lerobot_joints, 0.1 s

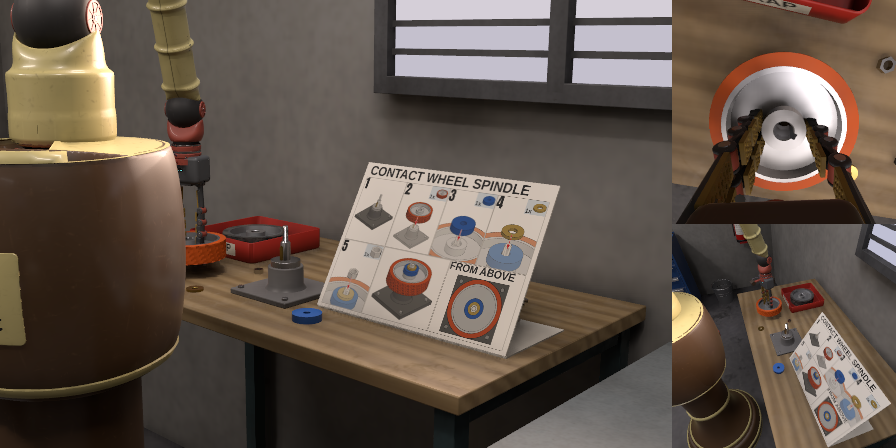R joints -11 35 42 81 0 22 18, 575 108 79, 0 0 -100, -13 -99 0, 46. Torso joints 406. Base. Camera -1100 -894 512, 91 36 -21, 36 -93 0
{"j1.pos": -11.1, "j2.pos": 35.0, "j3.pos": 42.3, "j4.pos": 80.8, "j5.pos": 0.2, "j6.pos": 21.8, "j7.pos": 18.4, "grip.pos": 35, "t1.pos": 406.0, "forward.pos": 0.0, "left.pos": 0.0, "turn_left.pos": 0.0}

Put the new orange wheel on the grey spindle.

{"j1.pos": -11.1, "j2.pos": 28.8, "j3.pos": 40.8, "j4.pos": 84.4, "j5.pos": 0.2, "j6.pos": 25.9, "j7.pos": 27.1, "grip.pos": 28, "t1.pos": 406.3, "forward.pos": 0.0, "left.pos": -0.3, "turn_left.pos": 0.0}
